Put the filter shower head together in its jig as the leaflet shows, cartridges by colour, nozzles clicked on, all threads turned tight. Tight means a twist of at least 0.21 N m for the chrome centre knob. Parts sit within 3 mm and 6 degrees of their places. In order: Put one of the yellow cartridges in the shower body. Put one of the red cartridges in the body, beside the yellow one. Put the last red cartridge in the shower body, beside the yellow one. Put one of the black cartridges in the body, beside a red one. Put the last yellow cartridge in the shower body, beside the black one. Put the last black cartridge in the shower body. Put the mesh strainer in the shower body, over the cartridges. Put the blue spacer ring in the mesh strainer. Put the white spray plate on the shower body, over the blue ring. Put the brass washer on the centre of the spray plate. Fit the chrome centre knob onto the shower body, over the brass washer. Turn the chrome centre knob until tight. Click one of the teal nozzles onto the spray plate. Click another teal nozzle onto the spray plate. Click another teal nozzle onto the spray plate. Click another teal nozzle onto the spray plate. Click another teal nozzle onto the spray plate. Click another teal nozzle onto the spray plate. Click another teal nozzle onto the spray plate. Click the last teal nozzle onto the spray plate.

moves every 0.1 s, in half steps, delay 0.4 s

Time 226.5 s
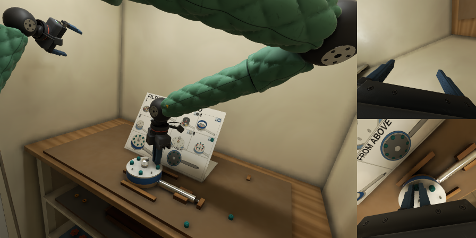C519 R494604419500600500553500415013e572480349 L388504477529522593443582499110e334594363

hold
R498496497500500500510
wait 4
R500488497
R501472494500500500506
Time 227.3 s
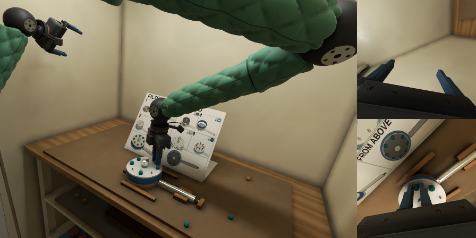C519 R494604419500600500553500415023e572480349 L388504477529522593443582499110e334594363

R512464473
R528470441
R542486410
R551504393
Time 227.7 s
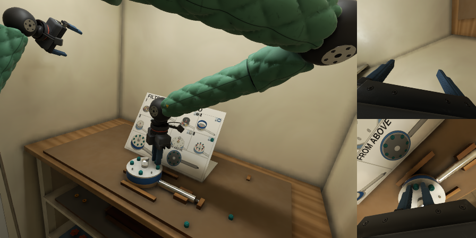C519 R494603419500600500553500415029e573479348 L388504477529522593443582499110e334594363

R553516389
R555520387
R555520387
R555520387e494454434
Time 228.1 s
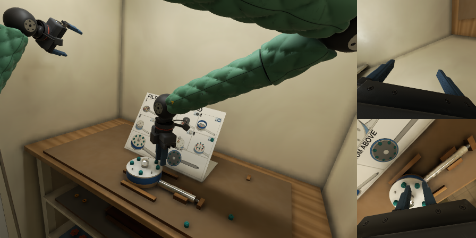C519 R501599406500600500553500415029e575469332 L388504477529522593443582499110e334594363

R553518391
R548516402
R540516414
R530520437
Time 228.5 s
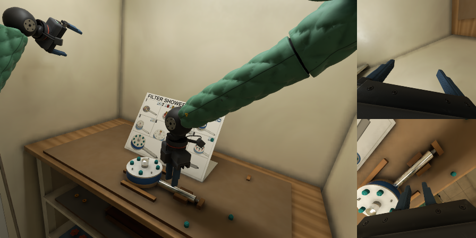C519 R513603382500600500553500415029e575458317 L388504477529522593443582499110e334594363

R516520462
R505518484
R499512496
hold
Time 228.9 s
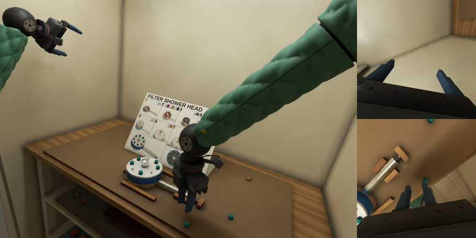C519 R522608363500600500553500415029e573450309 L388504476529522593443582499110e334594363

R498498497
hold
hold
R498502497
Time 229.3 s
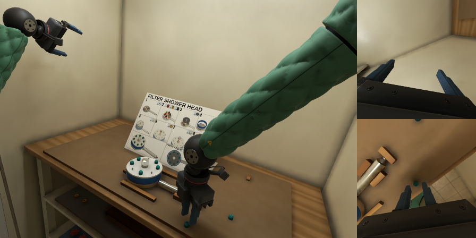C519 R524611360500600500553500415029e574452310 L388504477529522593443582499110e334594363

R499510498
R497516500
R496520498
R496518498
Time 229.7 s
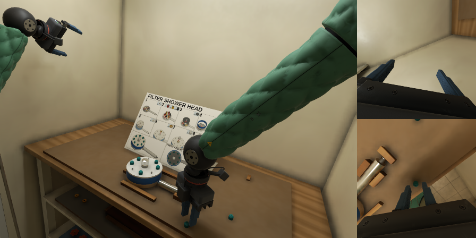C519 R524611360500600500553500415029e574452310 L388504477529522593443582499110e334594363

R499512498
R499506498
hold
hold
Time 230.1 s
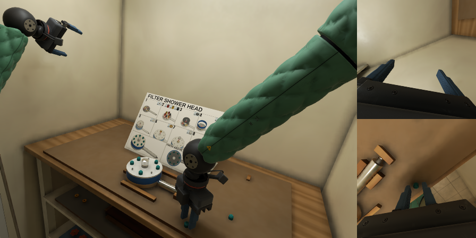C519 R524616360500600500553500415029e574455314 L388504477529522593443582499110e334594363

R496496498502500499471
hold
R498498497500500500500
hold
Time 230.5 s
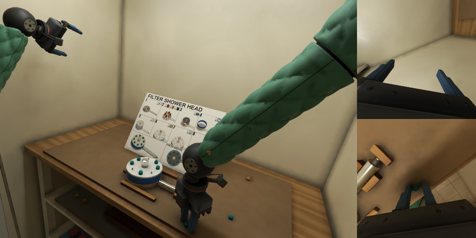C519 R524617360500600500553500415029e574456314 L388504477529522593443582499110e334594363

hold
hold
hold
hold
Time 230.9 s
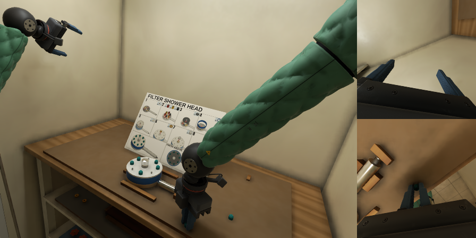C519 R524617360500600500553500415014e574456314 L388504477529522593443582499110e334594363

R495486504
R489474511
R468466537
R449464562
R431462581
R427462589
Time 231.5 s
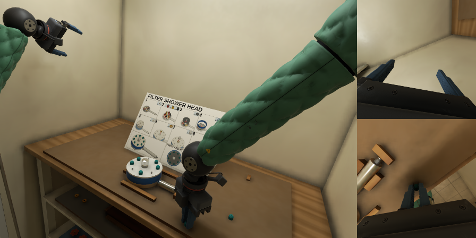C519 R523615361500600500553500415014e574455313 L388504477529522593443582499110e334594363

R425462590
R427462589
R429464582
R438468573
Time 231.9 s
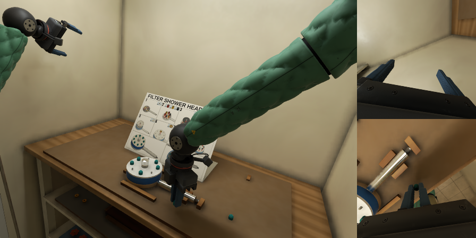C519 R511607377500600500553500415014e575461320 L388504477529522593443582499110e334594363

R450480559
R461490545
R478504524
R492512509
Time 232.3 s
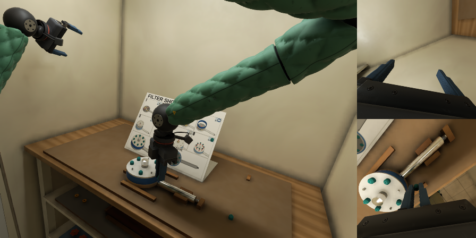C519 R497600395500600500553500415014e575470332 L388504477529522593443582499110e334594363

R497508500
hold
hold
hold
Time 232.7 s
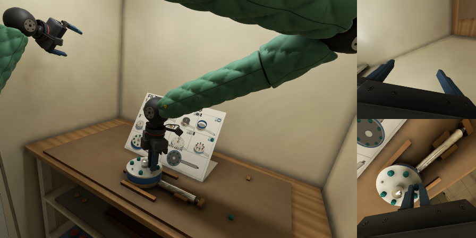C519 R492601401500600500553500415014e574475339 L388504477529522593443582499110e334594363

hold
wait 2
R498500497
R499504498
R499504498
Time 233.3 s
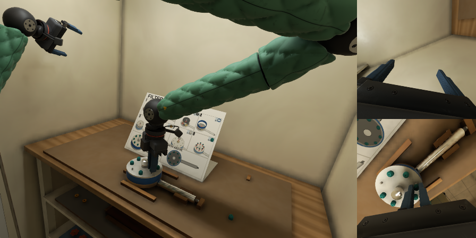C519 R491601402500600500553500415014e574475340 L388504477529522593443582499110e334594363

R499504498
R498506497
R498506497
hold
R499504498
